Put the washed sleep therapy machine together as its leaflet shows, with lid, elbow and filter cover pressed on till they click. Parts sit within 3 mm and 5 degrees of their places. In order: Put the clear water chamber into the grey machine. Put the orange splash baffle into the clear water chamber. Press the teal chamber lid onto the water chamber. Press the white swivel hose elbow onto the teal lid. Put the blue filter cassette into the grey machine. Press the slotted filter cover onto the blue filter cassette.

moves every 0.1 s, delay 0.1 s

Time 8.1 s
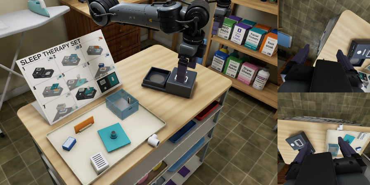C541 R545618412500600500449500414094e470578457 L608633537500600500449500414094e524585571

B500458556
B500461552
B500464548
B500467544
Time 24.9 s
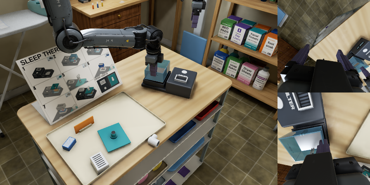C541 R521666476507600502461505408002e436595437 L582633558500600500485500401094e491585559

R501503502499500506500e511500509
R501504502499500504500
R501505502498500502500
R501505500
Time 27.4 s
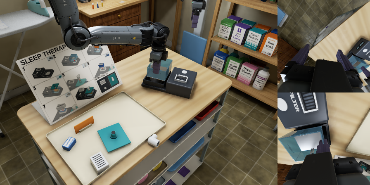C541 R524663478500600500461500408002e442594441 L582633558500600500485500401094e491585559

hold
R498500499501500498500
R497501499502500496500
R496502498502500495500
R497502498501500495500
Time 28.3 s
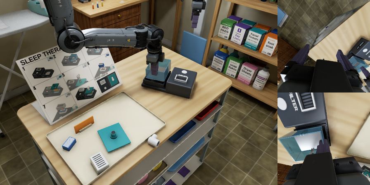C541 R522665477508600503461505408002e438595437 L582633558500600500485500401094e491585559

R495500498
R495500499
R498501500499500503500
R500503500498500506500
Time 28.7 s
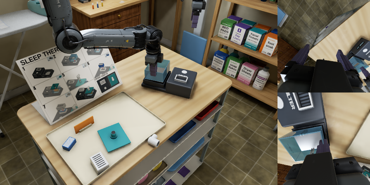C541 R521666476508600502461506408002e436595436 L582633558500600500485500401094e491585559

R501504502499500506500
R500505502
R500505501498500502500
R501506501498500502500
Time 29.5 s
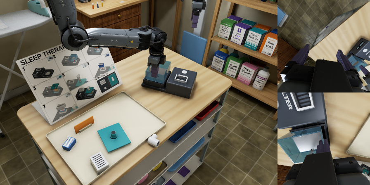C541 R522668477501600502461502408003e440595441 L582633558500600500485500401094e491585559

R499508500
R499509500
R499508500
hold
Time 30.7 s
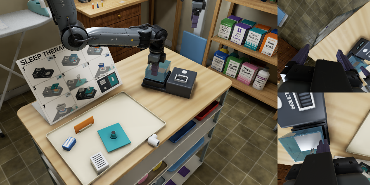C541 R522665477500600501461501408002e441595441 L582633558500600500485500401094e491585559

hold
hold
hold
R499500499500500499500
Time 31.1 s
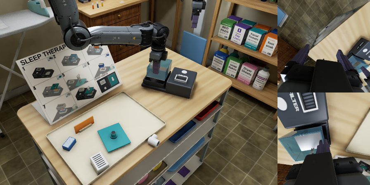C541 R524664478500600500461500408002e442594441 L582633558500600500485500401094e491585559

R497500497501500498500
R496500496501500497500
R497500497501500497500
R497500497501500497500
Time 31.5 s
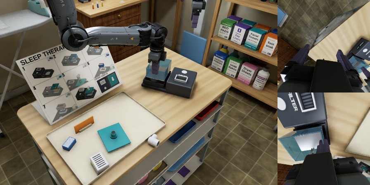C541 R522664477502600501461501408002e440595440 L582633558500600500485500401094e491585559

R497500497501500497500
R497501497501500497500
R499503498
R499505499
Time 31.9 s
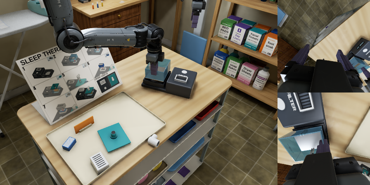C541 R521664476507600502461504408002e436595437 L582633558500600500485500401094e491585559

R498503499
R496501499
R498502499500500502500
R500503500499500505500
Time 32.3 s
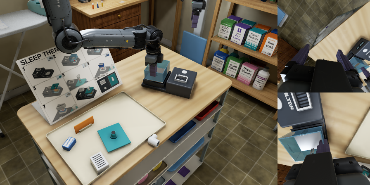C541 R520665475507600502461505408002e435595436 L582633558500600500485500401094e491585559

R501504500498500506500
R500504500499500504500
R500504500499500502500
R500504500499500502500
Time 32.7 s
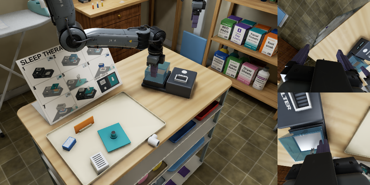C541 R521667475501600501461501408002e439595439 L582633558500600500485500401094e491585559

R501504500
R500505500
R500505500
R500505500
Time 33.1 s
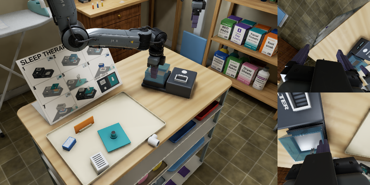C541 R521669475499600500461499408002e441595440 L582633558500600500485500401094e491585559

R500505500
R500505500
R500504500
hold
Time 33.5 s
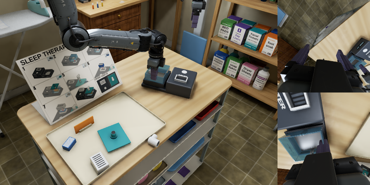C541 R521671475499600500461499408002e441594440 L582633558500600500485500401094e491585559

hold
R500500500500500500524
hold
hold
R500499500
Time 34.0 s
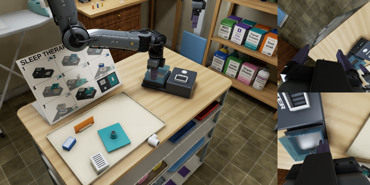C541 R521672475500600500461500408006e441594440 L582633558500600500485500401094e491585559

hold
hold
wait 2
R500492500
R498484498
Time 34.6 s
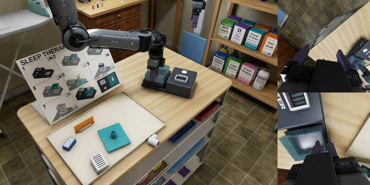C541 R521671476500600500461500408026e441594440 L582633558500600500485500401094e491585559

R490478491500496501500
R481478483500492501500
R471489474500488500500
R464500468500485500500
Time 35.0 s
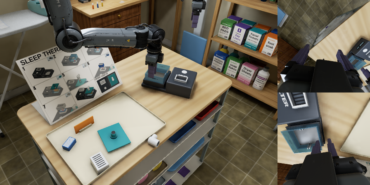C541 R517663472499600500467500406026e434595438 L582633558500600500485500401094e491585559

R460505465500484500500
R461505464500483500500
R461505464500483500500
R461505465500484500500
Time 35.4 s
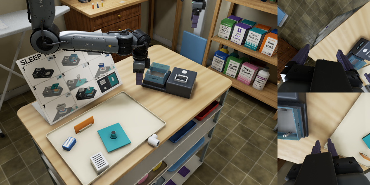C541 R500663456500600500491500400026e415593432 L582633558500600500485500401094e491585559

R461505465499484500500
R461505465499484500500
R461505465500484500500
R461505466500484501500
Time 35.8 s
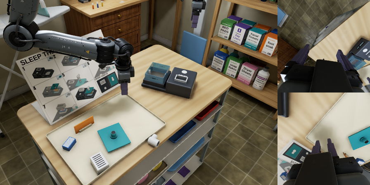C541 R483665440500600499517499401026e398587428 L582633558500600500485500401094e491585559

R461505465500483501500
R461505464500484500500
R461505464500484500500
R462505465500484500500
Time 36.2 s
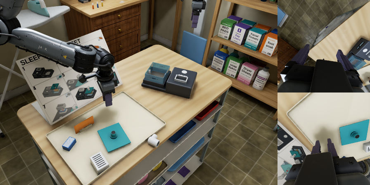C541 R465668425500600500541500409026e386579422 L582633558500600500485500401094e491585559

R463505466500484500500
R464504468500485500500
R473503476500489500500
R483502486500493500500
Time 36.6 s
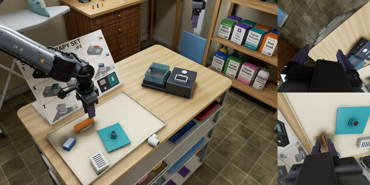C541 R448670409500600500562500422026e377566407 L582633558500600500485500401094e491585559

R493501493
hold
R500500500
hold
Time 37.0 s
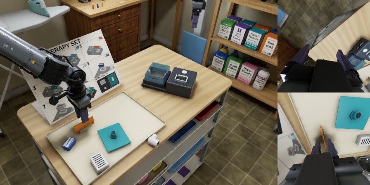C541 R444670405500600500567500426026e375562404 L582633558500600500485500401094e491585559

R500501500
R500505501
R500509501500499500500
R500514501
R499517501
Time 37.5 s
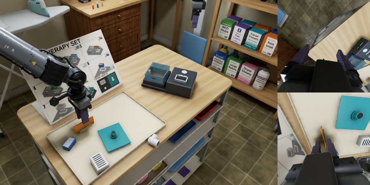C541 R444672405500600500567500426026e376563404 L582633558500600500485500401094e491585559

R500515501
R500511501
R500506500
hold
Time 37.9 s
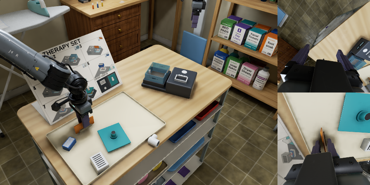C541 R444679406500600500568500426026e378566404 L582633558500600500485500401094e491585559

hold
R500499500500499500474
R500500500
R500501500500500500500
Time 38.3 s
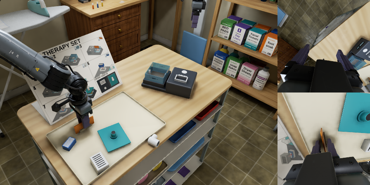C541 R444679406500600500568500427026e378566404 L582633558500600500485500401094e491585559

hold
hold
hold
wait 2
R500492500
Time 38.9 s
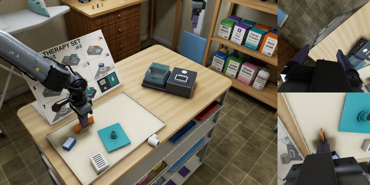C541 R444680406500600500568500427003e378566404 L582633558500600500485500401094e491585559

R502483502500501500500
R510477509500504500500
R520475519500508500500
R528481529500511500500
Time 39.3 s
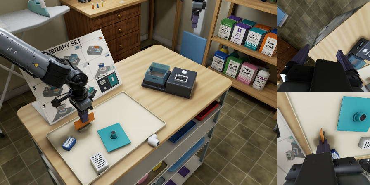C541 R446673407500600500566500425003e376565405 L582633558500600500485500401094e491585559

R534487534500513500500
R537490537500514500500
R537490537500514500500
R537490536500514500500
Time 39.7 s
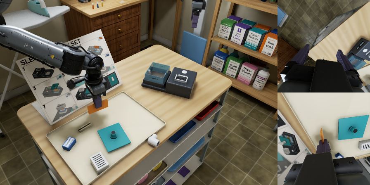C541 R460666422500600500550499413003e382575417 L582633558500600500485500401094e491585559

R537490536500514500500
R537490536500514500500
R536490536500515500500
R536490536501515500500
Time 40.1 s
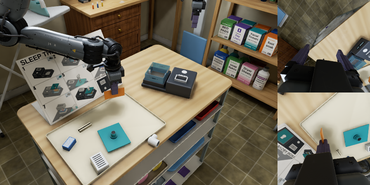C541 R476661438500600499530499405003e393584429 L582633558500600500485500401094e491585559

R536490536501514500500
R537490536500514500500
R537490535500514500500
R536490536500514500500
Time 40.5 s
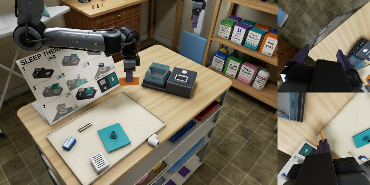C541 R493657455500600500507500400003e408591433 L582633558500600500485500401094e491585559

R536490537500514500500
R536489536500514500500
R536489536501514499500
R537490536501514499500
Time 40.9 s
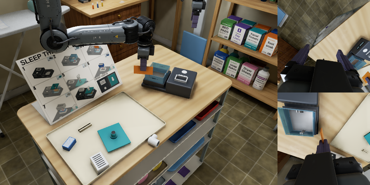C541 R509652471499600499485499401003e426595438 L582633558500600500485500401094e491585559

R536493535500514500500
R529505529500511500500
R520518520500508500500
R510522510
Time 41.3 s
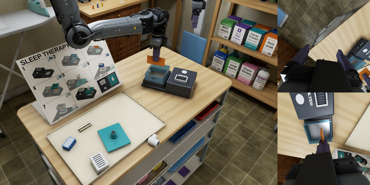C541 R524651486499600500466499406003e444594445 L582633558500600500485500401094e491585559

R504519504501501499500
R500511501
hold
R500500500500500500500
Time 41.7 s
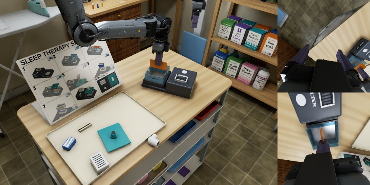C541 R527659489500600500462500408003e448593446 L582633558500600500485500401094e491585559

hold
hold
R500501500
R499503500
R499505500
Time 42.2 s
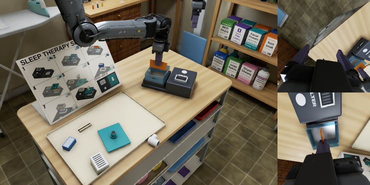C541 R527659489500600500462500408003e448593446 L582633558500600500485500401094e491585559

R500505499
R500505499
R500506500
R500506500
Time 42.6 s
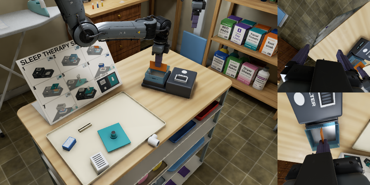C541 R527661489500600500462500408003e448593446 L582633558500600500485500401094e491585559

R500505500
R500505500
R500506500
R500506501
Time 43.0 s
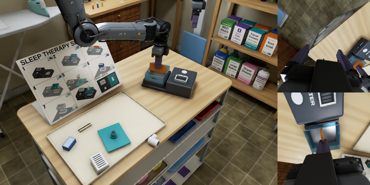C541 R527664489500600500462500408003e449593446 L582633558500600500485500401094e491585559

R500505501
R500505500
R500505500
R500505500
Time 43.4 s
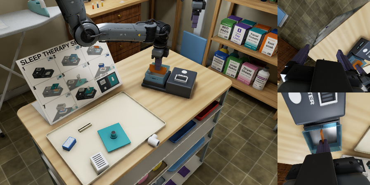C541 R527666489500600500462500408003e450593446 L582633558500600500485500401094e491585559

R501505500
R500506500
R500506500
R500505500
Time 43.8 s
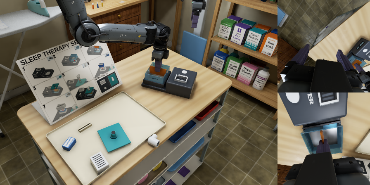C541 R527669489500600500462500408003e450593446 L582633558500600500485500401094e491585559

R500505500
R500506500
R500506500
R500505500
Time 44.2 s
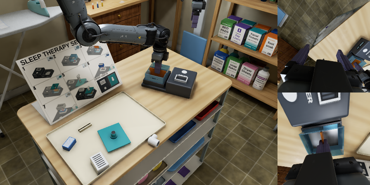C541 R527671489500600500462500408003e451593446 L582633558500600500485500401094e491585559

R500505500
R500506500
R500505500
R500503500
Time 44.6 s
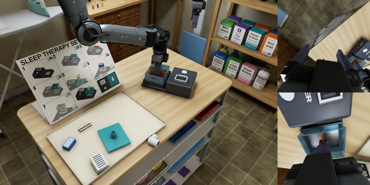C541 R527674489500600500462500408003e452592446 L582633558500600500485500401094e491585559

hold
hold
R500501499500501500523
R500500499
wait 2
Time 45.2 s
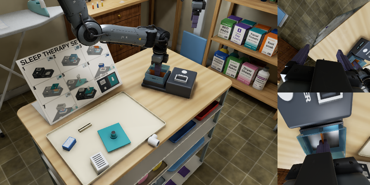C541 R527674489500600500461500408003e452592446 L582633558500600500485500401094e491585559

hold
hold
hold
hold
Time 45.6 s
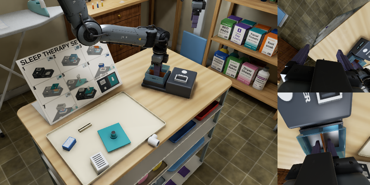C541 R527674489500600500461500408026e452592446 L582633558500600500485500401094e491585559

R500492500
R500482500500499500500
R498469498
R496461493500497500516
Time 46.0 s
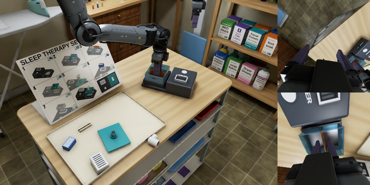C541 R527670489500600500462500408026e451593446 L582633558500600500485500401094e491585559

R488472478500489500500
R480490463499481501500
R475502456499478501500
R476506454500477500500
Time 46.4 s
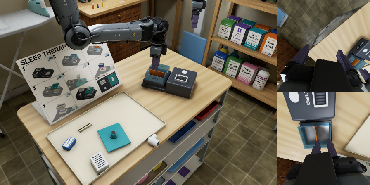C541 R522659480500600500477500403026e441594441 L582633558500600500485500401094e491585559

R475508454500477500500
R475508455500477500500
R476508455500477500500
R476508454499477500500e479496490
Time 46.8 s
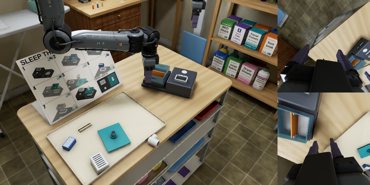C541 R511661459500600500513500401042e426595435 L582633558500600500485500401094e491585559

R475508454499478501500e482496489
R476507454500478500500
R475508455500477500500
R475508455500477500500
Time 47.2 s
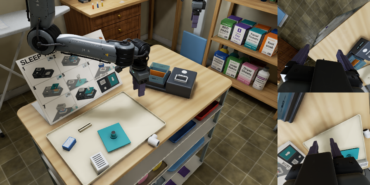C541 R500665439500600500547500411042e416593430 L582633558500600500485500401094e491585559

R476508455500478500500
R476508455499478501500
R476507454499477501500
R476507455500477500500
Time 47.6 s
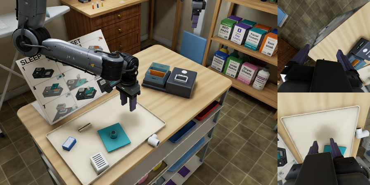C541 R489668418500600500575500433042e410590420 L582633558500600500485500401094e491585559

R476508456500478500500
R477507459500480500500
R484505469500485500500
R490503481500490500500
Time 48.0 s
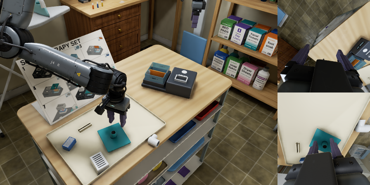C541 R479672399500600499593500462042e404581401 L582633558500600500485500401094e491585559

R496501492
hold
R499500500500500500500
hold
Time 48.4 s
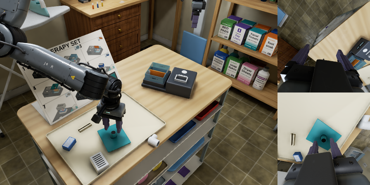C541 R476672393500600500596500471042e403578397 L582633558500600500485500401094e491585559

R500501500
R500505500
R500509500
R500513500
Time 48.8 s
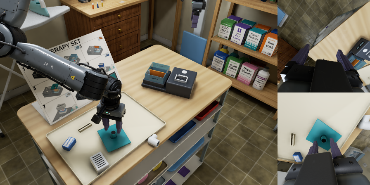C541 R476673393500600500596500471042e403578397 L582633558500600500485500401094e491585559

R500515499
R500514499
R500510499
R500505500
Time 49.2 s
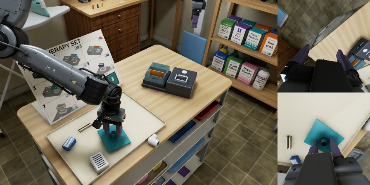C541 R476680393500600500596500471042e405579397 L582633558500600500485500401094e491585559

hold
R500500500
R500500500500500500460
R500500500500500500460
R500500500500500500460
hold
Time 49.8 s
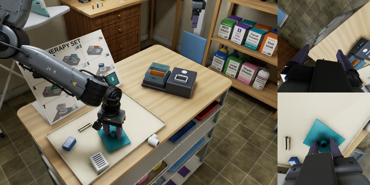C541 R476681393500600500596500471042e405579397 L582633558500600500485500401094e491585559

hold
R500500500500500500468
hold
hold
